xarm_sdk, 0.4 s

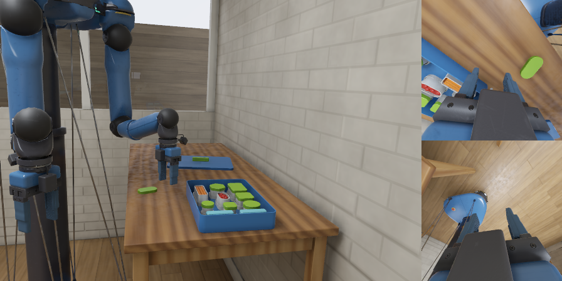R 325 -398 106, 0 0 -100, 0 -100 0, 62. L 396 85 82, 1 0 -100, -91 41 -1, 57. Base. Camera 931 -890 434, -35 92 -18, 93 36 4
right.set_servo_cartesian([325.0, -398.4, 106.0, -179.9, 0.1, -0.1])
right.set_gripper_position(565)
left.set_servo_cartesian([396.2, 85.3, 81.7, -179.5, 0.4, -114.3])
left.set_gripper_position(515)
base.move(0.0, 0.0, 0.0)

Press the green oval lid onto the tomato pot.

right.set_servo_cartesian([324.8, -398.4, 106.1, -179.9, 0.1, -0.1])
left.set_servo_cartesian([306.7, 118.4, 67.0, -179.8, 0.2, -123.8])
base.move(-0.1, -0.2, 0.0)
